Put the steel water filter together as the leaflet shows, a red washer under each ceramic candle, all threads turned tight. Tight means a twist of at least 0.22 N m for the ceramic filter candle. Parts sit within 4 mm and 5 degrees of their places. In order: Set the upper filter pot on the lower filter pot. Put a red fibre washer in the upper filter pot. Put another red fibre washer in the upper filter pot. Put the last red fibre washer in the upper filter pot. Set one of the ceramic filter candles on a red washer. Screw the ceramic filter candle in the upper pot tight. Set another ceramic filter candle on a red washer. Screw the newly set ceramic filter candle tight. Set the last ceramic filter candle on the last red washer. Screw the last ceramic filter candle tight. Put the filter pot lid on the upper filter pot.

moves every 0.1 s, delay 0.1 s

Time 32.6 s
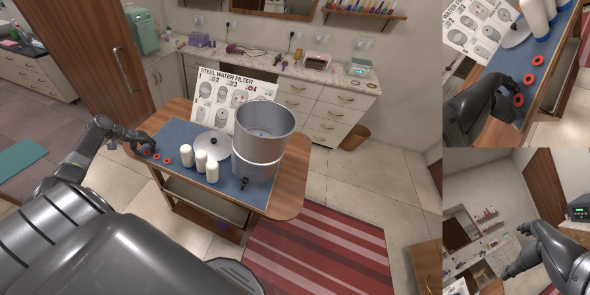C548 R630526243484529594591468526096t515488623i521606624m504606625r487607622l472604602e628602181 L417657375500600500414500449041t515481625i523425625m506426626r490460566l478461560e409601287 E530548

Lt500494500i500507500
Lt500495500m500506500
Lt500498500m500502500
Lt500496499i500501500m500502499r500500499l500500499
Lt500492498i500503499m500504498r500500497l501500497
L502500498
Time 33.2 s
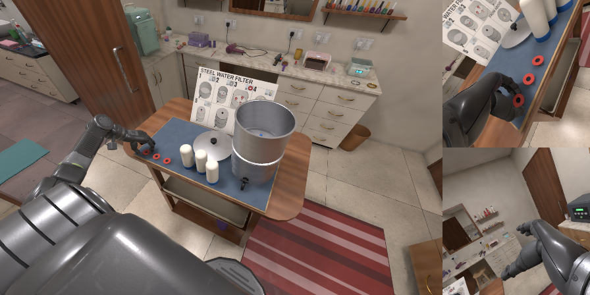C548 R630526243484529594591468526096t515488623i521606624m504606625r487607622l472604602e628602181 L417657375500600500414500449028t515475625i523432625m506432626r490460566l478461560e409601287 E530548

Lt500492498i500505499m500505498r500500497l501499497
Lr500500497l501499497
Lt501492498r500500497
Lr500500497l500500498
Lm500505499r500500497l500500498
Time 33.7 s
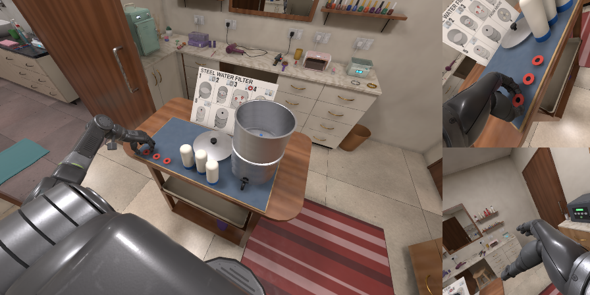C548 R630526243484529594591468526096t515488623i521606624m504606625r487607622l472604602e628602181 L416657375500600500414500449026t515474624i524434625m506432625r490460561l479460555e409601287 E530548

Ll500500498
Lr500499497l500499498
L503496499
L503491499
L505481499500501501500r499499499l500499499
